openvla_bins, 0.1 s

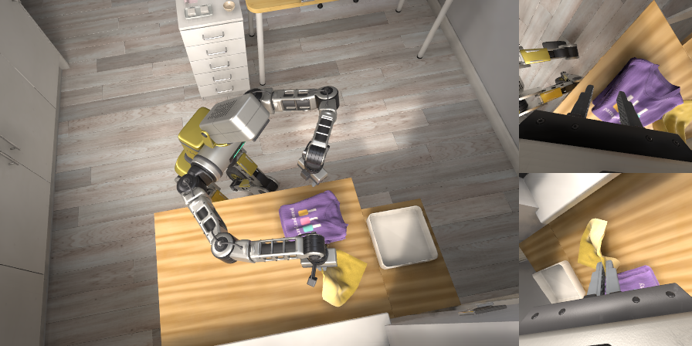R 213 319 1205, 26 51 82, -97 10 24, 4. L 198 24 1395, 3 40 91, 65 69 -33, 43. Base. Camera 1459, -4 -40 -91

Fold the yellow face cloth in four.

126 122 116 128 137 132 0 128 128 128 128 128 128 100 128 128 128
